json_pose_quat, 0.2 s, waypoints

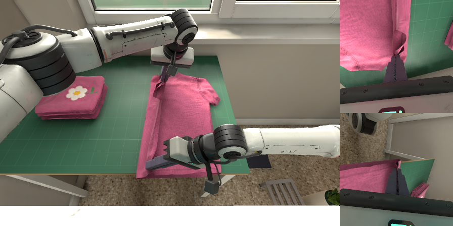R 288 58 800, 0 73 -68, 0 68 73, 3. L 616 21 863, 33 20 -92, -7 98 19, 2. Base. Head 0 55. Camera 142 0 1295, 57 0 -82, 0 -100 0
{"right": {"position": [0.288, 0.058, 0.800], "rotation": [0.000, 0.001, -0.918, -0.397], "gripper": 0.003}, "left": {"position": [0.616, 0.021, 0.863], "rotation": [0.171, -0.018, 0.980, 0.098], "gripper": 0.002}, "base": [0.000, 0.000, 0.000], "head": [-0.001, 0.962]}

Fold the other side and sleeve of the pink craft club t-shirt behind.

{"right": {"position": [0.289, 0.092, 0.809], "rotation": [0.001, 0.001, -0.958, -0.288], "gripper": 0.000}, "left": {"position": [0.619, 0.087, 0.897], "rotation": [0.099, -0.006, 0.995, 0.024], "gripper": 0.000}, "base": [0.001, 0.000, 0.000]}
